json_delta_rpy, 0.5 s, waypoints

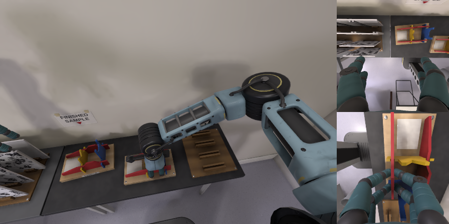R 342 0 72, 1 0 -100, 100 1 1, 0, tips 19 -8 130, 19 7 130, -19 7 130, -19 -8 130. L 381 424 316, 0 0 -100, 0 -100 0, 112, tips 19 66 131, 19 -66 131, -19 -66 131, -19 66 131. Base. Head -10 48. Camera 130 -11 630, 66 -12 -74, -17 -99 0

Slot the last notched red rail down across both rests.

{"right": {"position": {"x": -1.1, "y": -1.2, "z": -30.8}, "thumb": {"thumb_x": 0.0, "thumb_y": 25.0, "thumb_z": -16.0}, "index": {"index_x": 0.0, "index_y": -37.9, "index_z": -29.8}, "middle": {"middle_x": 0.0, "middle_y": -37.6, "middle_z": -29.8}, "ring": {"ring_x": 0.0, "ring_y": 37.0, "ring_z": -29.0}}, "left": {"position": {"x": -0.6, "y": -0.3, "z": 0.4}, "rotation": {"roll": 0.1, "pitch": 0.0, "yaw": 0.0}}, "base": {"forward": 0.0, "left": -0.2, "turn_left": 0.0}}
